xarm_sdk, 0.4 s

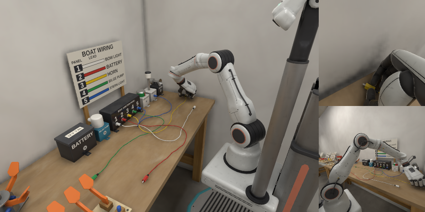R 633 -366 820, 34 -19 -92, -65 -75 -9, 0, tips 25 50 153, 26 79 155, 9 62 102, -14 57 91, -30 56 82. Base. Camera -109 814 1459, 58 -67 -46, -77 -64 -3
arm.set_servo_cartesian([633.4, -365.7, 819.5, -174.5, -22.3, -43.1])
arm.set_gripper_position(0)
arm.move_thumb(24.6, 49.9, 153.4)
arm.move_index(26.0, 79.3, 155.4)
arm.move_middle(9.1, 61.6, 102.3)
arm.move_ring(-13.9, 57.2, 90.9)
arm.move_little(-30.2, 56.3, 81.9)
base.move(0.0, 0.0, 0.0)

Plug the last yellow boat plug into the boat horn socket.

arm.set_servo_cartesian([634.8, -365.1, 822.5, -174.5, -22.3, -43.1])
arm.set_gripper_position(1)
arm.move_thumb(24.7, 54.0, 152.6)
arm.move_index(26.4, 76.2, 154.6)
arm.move_middle(9.1, 61.1, 95.9)
arm.move_ring(-13.8, 58.0, 84.6)
arm.move_little(-29.8, 57.4, 77.6)
base.move(0.2, 0.0, 0.0)
